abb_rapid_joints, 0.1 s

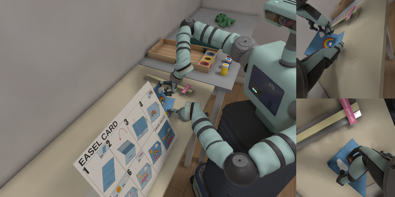R joints 86 76 -84 131 -146 98 78, 460 -279 70, 75 -44 -50, -44 23 -87, 25, tips 12 13 90, 14 65 91, 5 37 56. L joints 79 29 -76 102 79 -58 31, 415 -98 -10, 1 0 -100, -23 97 0, 25, tips 46 -87 62, 22 -121 82, 4 -129 85. Torso joints 211. Base. Camera 690 540 737, -15 -74 -65, -98 20 0
T_ROB_R: MoveAbsJ [86.3,75.9,-83.6,130.6,-145.7,98.3,77.6], vmax, fine, tool0;
T_ROB_R: g_MoveTo 24.8;
T_ROB_R: Set_thumb [12.4,13.4,90.3];
T_ROB_R: Set_index [13.9,64.8,90.8];
T_ROB_R: Set_middle [5.2,36.9,56.2];
T_ROB_L: MoveAbsJ [78.9,28.9,-76.4,101.7,78.5,-58.0,30.9], vmax, fine, tool0;
T_ROB_L: g_MoveTo 24.9;
T_ROB_L: Set_thumb [46.3,-87.3,62.1];
T_ROB_L: Set_index [22.4,-120.6,81.5];
T_ROB_L: Set_middle [3.9,-129.0,85.3];
Set_torso [211.5];
Set_base [0.0,0.0,0.0];

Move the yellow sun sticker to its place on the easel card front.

T_ROB_R: MoveAbsJ [87.1,77.8,-81.3,134.3,-141.2,100.1,78.3], vmax, fine, tool0;
T_ROB_R: g_MoveTo 23.8;
T_ROB_R: Set_thumb [13.4,14.1,90.4];
T_ROB_R: Set_index [14.1,64.3,90.8];
T_ROB_R: Set_middle [5.2,36.4,61.2];
T_ROB_L: MoveAbsJ [79.9,28.0,-77.5,100.2,80.6,-59.7,31.0], vmax, fine, tool0;
T_ROB_L: g_MoveTo 9.9;
T_ROB_L: Set_thumb [46.0,-87.4,62.2];
T_ROB_L: Set_index [22.3,-120.6,81.6];
T_ROB_L: Set_middle [4.1,-109.5,101.6];
Set_base [0.0,-0.2,0.0];
